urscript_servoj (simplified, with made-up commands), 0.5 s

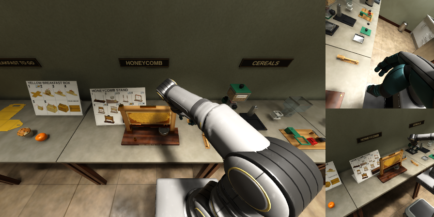R joints -36 -4 -9 109 -28 90 149, 375 47 350, 28 4 -96, -38 -91 -15, 32, tips 13 17 105, 20 62 106, 5 61 105. Torso joints 589. Base. Head 0 45. Camera 21 160 783, 71 0 -71, 0 -100 0
servoj([-0.6200, -0.0699, -0.1643, 1.9094, -0.4923, 1.5714, 2.5943])
rq_move(154)
set_thumb([0.013, 0.017, 0.105])
set_index([0.020, 0.062, 0.106])
set_middle([0.005, 0.061, 0.105])
set_torso([0.589])
set_base([0.000, 0.000, 0.0000])
set_head([-0.0005, 0.7849])

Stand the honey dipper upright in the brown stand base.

servoj([-0.5968, -0.0600, -0.1879, 1.9663, -0.5296, 1.4876, 2.5654])
set_middle([0.005, 0.061, 0.106])
set_head([-0.0019, 0.7842])
